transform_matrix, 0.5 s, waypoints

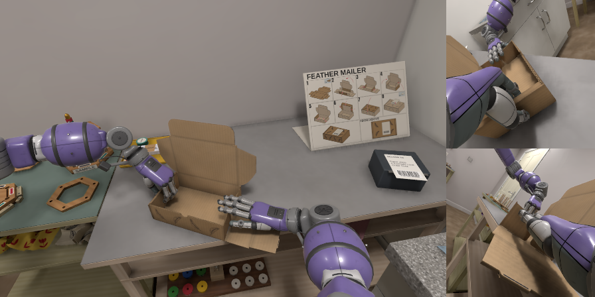R 538 -163 -18, 1 59 -81, 0 81 59, 30, tips 56 104 74, 26 144 96, 4 153 102, -18 144 97. L 531 95 33, 2 -1 -100, 1 100 -1, 3, tips 16 -35 124, 22 -54 124, 5 -54 123, -10 -44 56. Base. Camera 146 -297 558, 75 34 -57, 37 -93 -7
right matrix: -1.000 -0.004 0.013 0.538 0.004 0.808 0.589 -0.163 -0.013 0.589 -0.808 -0.018; gripper: 0.030; thumb: 0.056 0.104 0.074; index: 0.026 0.144 0.096; middle: 0.004 0.153 0.102; ring: -0.018 0.144 0.097
left matrix: -1.000 0.005 0.022 0.531 0.005 1.000 -0.006 0.095 -0.022 -0.006 -1.000 0.033; gripper: 0.003; thumb: 0.016 -0.035 0.124; index: 0.022 -0.054 0.124; middle: 0.005 -0.054 0.123; ring: -0.010 -0.044 0.056
base: 0.000 0.000 0.000

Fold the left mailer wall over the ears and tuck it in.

right matrix: -1.000 -0.002 0.013 0.540 0.006 0.808 0.590 -0.163 -0.012 0.590 -0.808 -0.020; gripper: 0.028; index: 0.028 0.141 0.100; middle: 0.004 0.154 0.101; ring: -0.020 0.140 0.103
left matrix: -0.999 0.013 0.031 0.534 0.014 1.000 0.021 0.097 -0.031 0.022 -0.999 0.030; gripper: 0.000; thumb: 0.019 -0.066 0.109; index: 0.021 -0.044 0.120; middle: 0.005 -0.046 0.118; ring: -0.010 -0.043 0.056
